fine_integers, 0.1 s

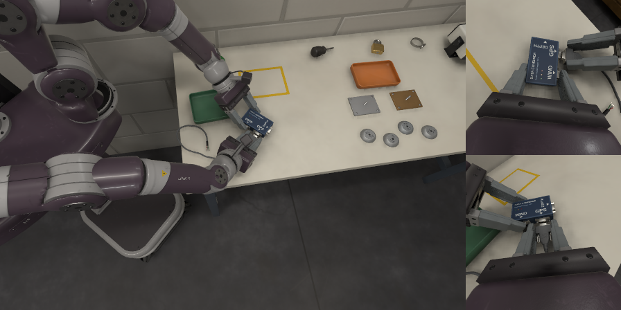R 405 412 23, -1 87 -50, 100 1 0, 32. L 354 468 20, 71 -2 -71, -3 -100 0, 62. Camera 536 111 709, -20 30 -93, 81 59 2
40524,41167,2266,-15723,-15868,-9092,3179,35449,46784,2029,28915,-400,12018,6221

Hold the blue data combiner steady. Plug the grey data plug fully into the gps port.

40547,41179,2322,-15713,-15861,-9119,103,35456,46777,2009,28949,-393,11981,5222
